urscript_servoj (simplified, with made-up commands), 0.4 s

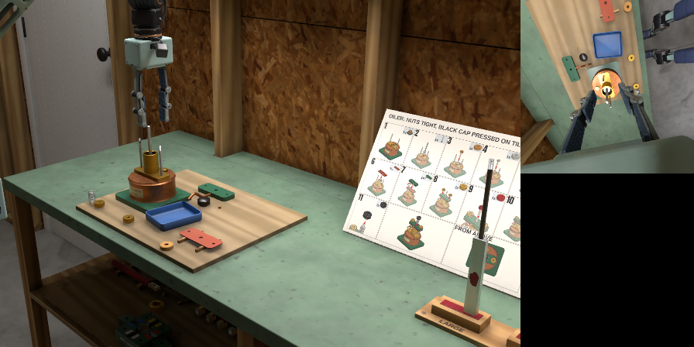R joints 28 42 52 93 -35 63 -57, 546 68 244, -1 1 -100, -100 0 1, 52. Torso joints 427. Base. Camera -305 -1130 650, 66 66 -36, 70 -71 0
servoj([0.4935, 0.7245, 0.9066, 1.6313, -0.6150, 1.1046, -0.9880])
rq_move(159)
set_torso([0.427])
set_base([0.000, 0.000, 0.0000])

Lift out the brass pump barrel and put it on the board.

servoj([0.4062, 0.7530, 0.8898, 1.5764, -0.6202, 1.1203, -0.9395])
